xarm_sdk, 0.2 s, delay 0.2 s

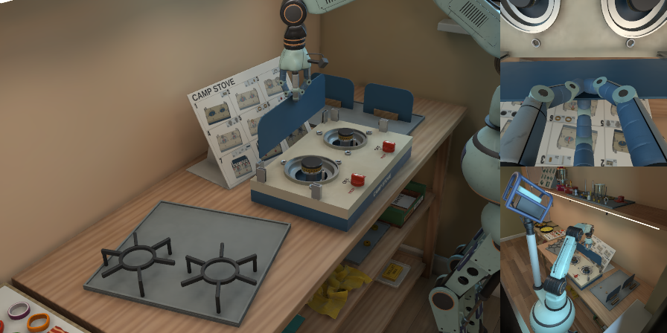R 525 289 1060, -3 0 -100, 48 88 -1, 0, tips 0 -6 146, 5 3 146, -9 6 146. Base. Camera -269 1634 1714, 51 -71 -49, -82 -57 -4
arm.set_servo_cartesian([525.2, 289.4, 1059.8, -179.3, -1.4, 151.1])
arm.set_gripper_position(0)
arm.move_thumb(0.0, -5.6, 145.9)
arm.move_index(5.4, 3.2, 145.7)
arm.move_middle(-8.6, 5.8, 145.9)
base.move(0.0, 0.0, 0.0)

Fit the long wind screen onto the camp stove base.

arm.set_servo_cartesian([524.9, 290.2, 1054.9, -178.4, 0.5, 149.5])
arm.set_gripper_position(118)
arm.move_thumb(0.0, 14.6, 133.3)
arm.move_index(-18.2, -10.5, 126.3)
arm.move_middle(15.7, -9.1, 127.3)
base.move(-0.1, 0.2, 0.0)
